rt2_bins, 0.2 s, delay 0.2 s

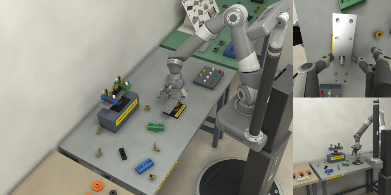R 472 118 108, 1 1 -100, 98 21 1, 49, tips 0 -37 175, 30 94 177, 0 35 178, -30 99 175. Base. Camera -455 1213 1494, 53 -49 -69, -72 -69 -6

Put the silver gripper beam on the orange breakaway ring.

0 128 128 124 128 128 128 197 128 128 128 128 128 128 128 128 128 128 128 128 128 128 128
